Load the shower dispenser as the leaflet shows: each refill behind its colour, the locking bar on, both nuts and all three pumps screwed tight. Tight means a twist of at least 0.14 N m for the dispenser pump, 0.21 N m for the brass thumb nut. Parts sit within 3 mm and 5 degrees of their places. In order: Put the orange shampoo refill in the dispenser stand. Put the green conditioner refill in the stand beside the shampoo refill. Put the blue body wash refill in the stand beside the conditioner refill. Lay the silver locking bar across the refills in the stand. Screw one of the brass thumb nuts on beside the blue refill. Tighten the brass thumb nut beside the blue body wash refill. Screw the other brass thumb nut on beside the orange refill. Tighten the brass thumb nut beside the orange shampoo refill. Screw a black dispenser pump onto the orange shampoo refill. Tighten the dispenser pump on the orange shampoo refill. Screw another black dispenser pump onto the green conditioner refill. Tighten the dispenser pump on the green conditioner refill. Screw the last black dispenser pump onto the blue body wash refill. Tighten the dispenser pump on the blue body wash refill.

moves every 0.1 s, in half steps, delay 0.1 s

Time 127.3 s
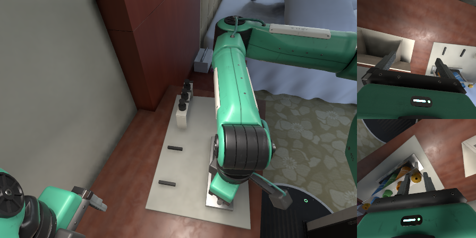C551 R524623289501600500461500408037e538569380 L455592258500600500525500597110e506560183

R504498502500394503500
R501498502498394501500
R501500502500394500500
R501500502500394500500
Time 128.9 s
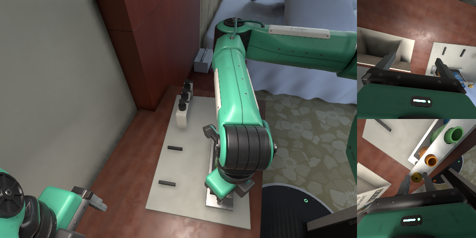C551 R524623289500600500579500561037e538570380 L455592258500600500525500597110e506560183

hold
R501498502
R501498502498508501500
R501498502498542501500
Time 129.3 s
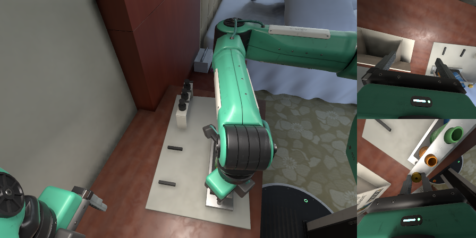C551 R524623289500600500580500560027e538570380 L455592258500600500525500597110e506560183

R501498502500578500500
R501498502500592500500
R501498502500596500500
R502498503500596500500
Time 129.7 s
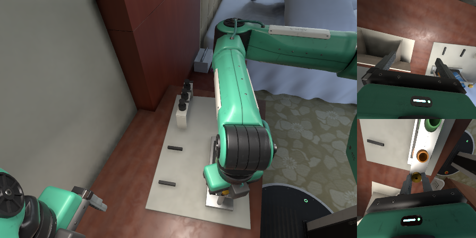C551 R524623289500600500600500507027e538570380 L455592258500600500525500597110e506560183

R502498503500596500500e501492502
R504498502500596500500
R504498502500596500500
R504498502498596501500
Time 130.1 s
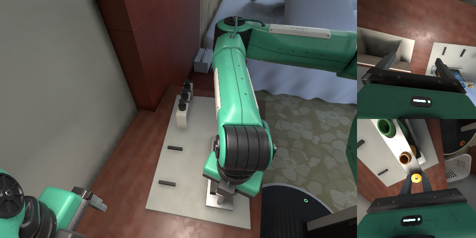C551 R524623289500600500578500438027e538568380 L454592258500600500525500597110e506560183

R504498502498596501500
R504498502500596500500
R504498502499596498500
R504498502499596498500
